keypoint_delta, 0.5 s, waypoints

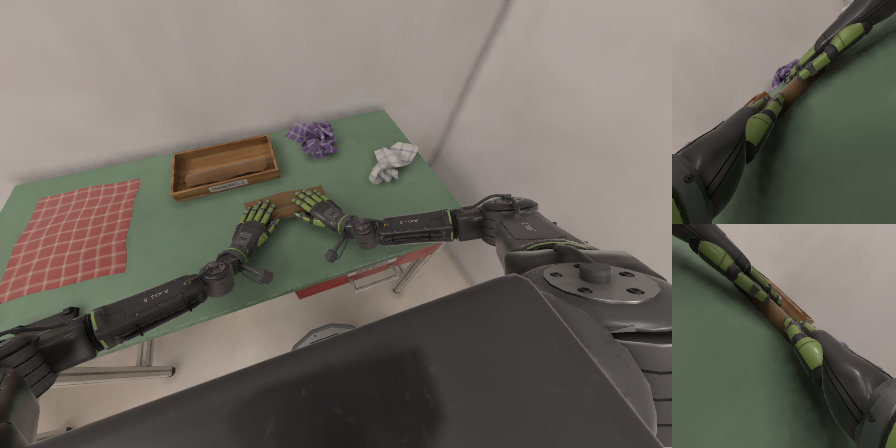R -70 618 393, -35 88 32, -66 -47 59, 29, tips 55 104 74, 27 142 98, 4 153 102, -17 144 97, -40 123 85. L -216 617 341, 9 88 46, -18 47 -86, 29, tips 55 -104 75, 27 -143 98, 5 -153 102, -18 -145 98, -40 -123 85. Base. Head -18 58. Camera 1433, 0 85 53, 100 0 0

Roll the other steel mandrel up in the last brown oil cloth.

R500488499499498501504503496t500500500i500500500m500500500r500500500l500499501 L500504500500498501498504494t500500500i500505505m500501501r500500500 B500500500 E501500
